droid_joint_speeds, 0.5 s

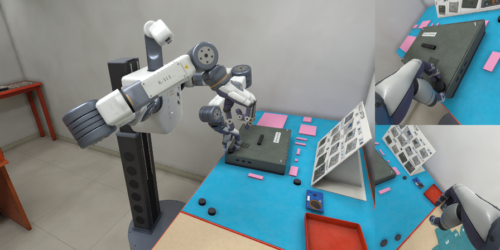R joints 148 77 -117 116 97 -79 29, 460 -340 336, 0 0 -100, 98 18 0, 15, tips 15 25 125, 15 68 125, 6 43 74, -10 41 66, -22 39 60. L joints 94 -1 -105 110 77 -109 160, 396 -28 69, 0 0 -100, -64 -77 0, 34, tips 15 -22 125, 24 -72 126, 6 -71 125, -10 -41 66, -21 -39 60. Torso joints 630. Base. Camera 520 -978 628, -30 86 -41, 95 30 -5

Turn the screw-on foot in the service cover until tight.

[0.00, 0.00, 0.00, 0.00, 0.00, 0.00, 0.00, 0.84, 0.000, 0.000, 0.000, 0.000, 0.000, 0.000, 0.000, 0.000, 0.000, 0.000, 0.000, 0.000, 0.000, 0.000, 0.000, 0.00, 0.00, -0.01, 0.02, -0.02, 0.01, -0.02, 0.76, 0.000, 0.004, 0.000, 0.000, 0.013, 0.000, 0.000, 0.012, 0.000, 0.000, 0.000, 0.000, 0.000, 0.000, 0.000, 0.000, 0.000, 0.000, 0.000]
